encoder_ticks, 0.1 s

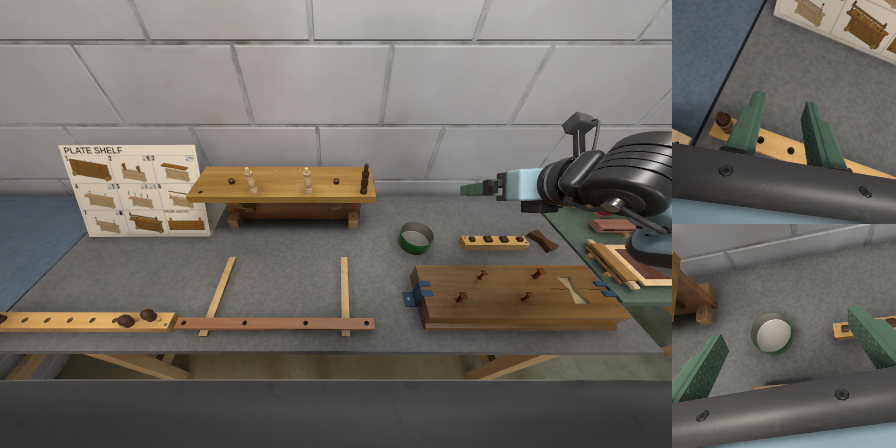R joints 68 68 -39 129 -127 77 48, 506 -323 1115, 74 6 -67, 8 -100 0, 110. L joints 121 115 -110 90 -77 37 -24, 347 740 1002, 74 12 -66, 16 -99 1, 34. Torso joints 479. Base. Head 0 47. Camera 142 0 1400, 68 0 -73, 0 -100 0
2822,2823,1608,3519,599,2928,2593,110,3425,3354,793,3067,1167,2470,1771,34,479,0,0,2048,2048,2582

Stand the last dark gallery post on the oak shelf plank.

2822,2822,1608,3519,599,2928,2593,110,3520,3358,703,2949,1285,2463,1591,34,479,0,0,2048,2048,2583
